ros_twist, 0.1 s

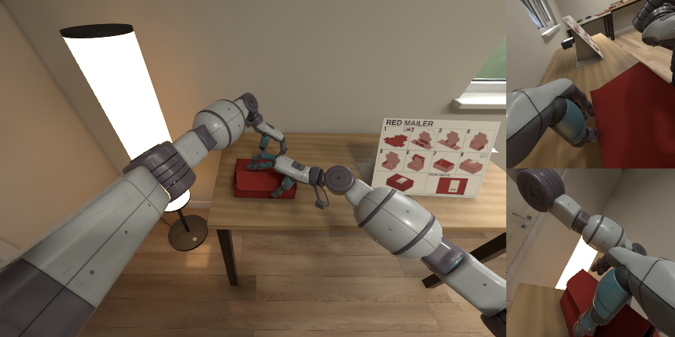R 707 -39 896, 25 63 -73, 42 61 67, 119, tips 21 -11 152, 30 127 154, 6 129 154. L 878 -84 855, -22 0 -98, -12 99 3, 26, tips 20 -36 153, 30 -82 154, 5 -82 154. Base. Head 0 43. Camera 214 0 1410, 73 0 -68, 0 -100 0

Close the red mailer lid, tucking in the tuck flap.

right_twist: {linear: {x: 0.002, y: 0.001, z: 0.005}, angular: {x: 0.00, y: 0.00, z: 0.00}}
right_gripper: {position: 0.115}
right_thumb: {thumb_x: 0.000, thumb_y: 0.000, thumb_z: 0.000}
right_index: {index_x: 0.000, index_y: 0.000, index_z: 0.000}
right_middle: {middle_x: 0.000, middle_y: 0.000, middle_z: 0.000}
left_twist: {linear: {x: 0.000, y: 0.000, z: 0.000}, angular: {x: 0.00, y: 0.00, z: 0.00}}
left_gripper: {position: 0.028}
left_thumb: {thumb_x: 0.000, thumb_y: 0.009, thumb_z: -0.001}
left_index: {index_x: 0.000, index_y: 0.000, index_z: 0.000}
left_middle: {middle_x: 0.000, middle_y: 0.000, middle_z: 0.000}
cmd_vel: {linear: {x: 0.000, y: 0.000}, angular: {z: 0.00}}
head: {pan: 0.00, tilt: 0.00}
